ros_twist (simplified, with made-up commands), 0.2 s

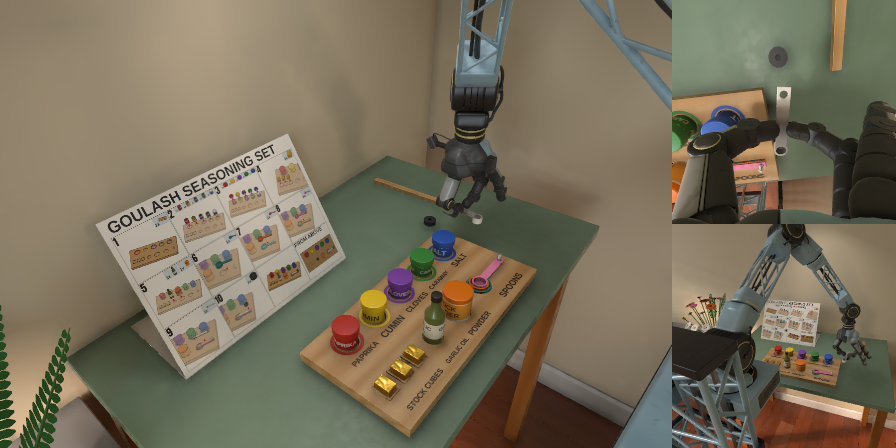R 631 -292 82, 0 -5 -100, -8 -100 5, 7, tips 0 -17 158, 30 112 167, 0 13 160, -30 102 173. Camera 166 518 686, 60 -55 -58, -70 -72 -5

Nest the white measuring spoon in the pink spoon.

twist: {linear: {x: -0.106, y: 0.068, z: 0.007}, angular: {x: 0.02, y: 0.00, z: -1.12}}
gripper: {position: 0.000}
thumb: {thumb_x: 0.000, thumb_y: 0.000, thumb_z: 0.000}
index: {index_x: 0.000, index_y: -0.005, index_z: 0.004}
middle: {middle_x: 0.000, middle_y: 0.000, middle_z: 0.000}
ring: {ring_x: 0.000, ring_y: 0.000, ring_z: 0.000}
